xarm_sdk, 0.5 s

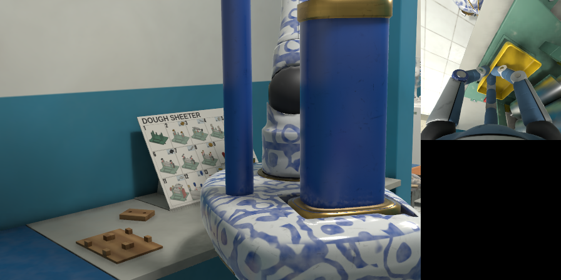R 370 -101 47, 3 -1 -100, 86 52 2, 0, tips 0 -10 146, 6 4 146, -6 4 145. Base. Camera -885 347 407, 97 -17 -15, -18 -98 -3
arm.set_servo_cartesian([370.4, -100.6, 46.8, 178.9, 1.2, 121.0])
arm.set_gripper_position(1)
arm.move_thumb(0.0, -9.9, 146.1)
arm.move_index(6.0, 4.2, 145.7)
arm.move_middle(-5.7, 4.4, 145.5)
base.move(0.0, 0.0, 0.0)

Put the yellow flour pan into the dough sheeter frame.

arm.set_servo_cartesian([370.4, -100.7, 33.4, 178.9, 1.2, 121.1])
arm.set_gripper_position(2)
arm.move_thumb(0.0, 0.5, 140.9)
arm.move_index(-6.0, -3.3, 137.0)
arm.move_middle(5.8, -3.3, 137.7)
